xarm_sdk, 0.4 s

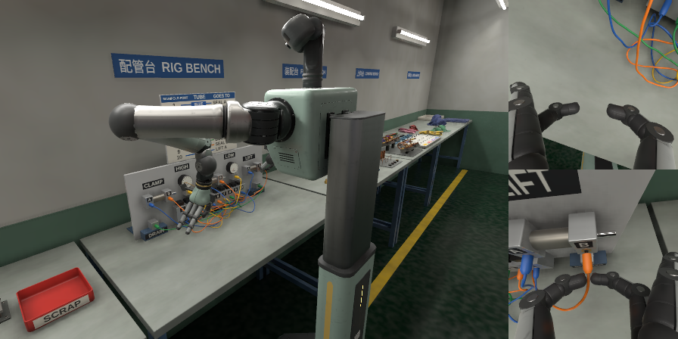R 576 -345 154, 61 -1 -79, -1 -100 0, 4, tips 0 -18 129, 23 100 131, 0 4 131, -23 103 129. L 376 259 138, 20 8 -98, 32 -95 -1, 36, tips 0 28 130, 23 -96 135, 0 -26 131, -23 -102 129. Base. Camera -458 796 637, 67 -68 -29, -72 -70 -2
right.set_servo_cartesian([576.3, -344.5, 154.4, -179.8, -37.9, -1.0])
right.set_gripper_position(28)
right.move_thumb(0.0, -18.0, 129.2)
right.move_index(23.0, 100.2, 131.3)
right.move_middle(0.0, 3.9, 130.6)
right.move_ring(-23.0, 102.6, 129.0)
left.set_servo_cartesian([375.6, 259.1, 137.9, -179.6, -12.1, 18.9])
left.set_gripper_position(244)
left.move_thumb(0.0, 27.7, 129.6)
left.move_index(23.0, -96.2, 134.7)
left.move_middle(0.0, -26.2, 130.8)
left.move_ring(-23.0, -102.1, 129.4)
base.move(0.0, 0.0, 0.0)

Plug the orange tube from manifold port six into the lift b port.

right.set_servo_cartesian([578.5, -344.3, 152.3, -179.7, -37.9, -1.0])
right.set_gripper_position(0)
right.move_thumb(0.0, -2.0, 121.3)
right.move_index(23.0, 96.2, 134.4)
right.move_middle(0.0, -14.9, 116.8)
right.move_ring(-23.0, 96.5, 134.1)
left.set_servo_cartesian([375.9, 259.1, 137.9, -179.6, -12.1, 18.9])
left.set_gripper_position(243)
left.move_thumb(0.0, 28.3, 130.2)
left.move_index(23.0, -100.3, 130.8)
left.move_middle(0.0, -25.9, 130.7)
left.move_ring(-23.0, -102.4, 129.2)
base.move(0.0, 0.1, 0.0)
